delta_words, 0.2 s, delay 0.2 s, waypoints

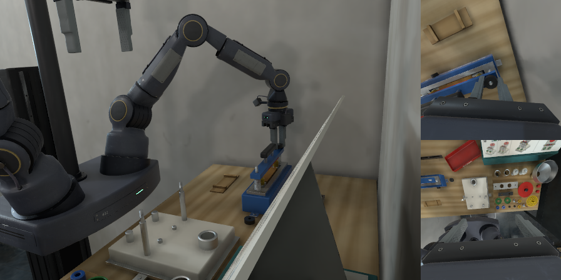R -181 -33 549, 0 100 0, -44 0 -90, 110. L 214 312 1035, 0 100 1, 80 0 60, 28. Base. Camera 445, -2 26 97, 100 7 0

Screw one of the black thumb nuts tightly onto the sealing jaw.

R right 0 tipaway 0 L right 0 cw 48 close 10 B501500501
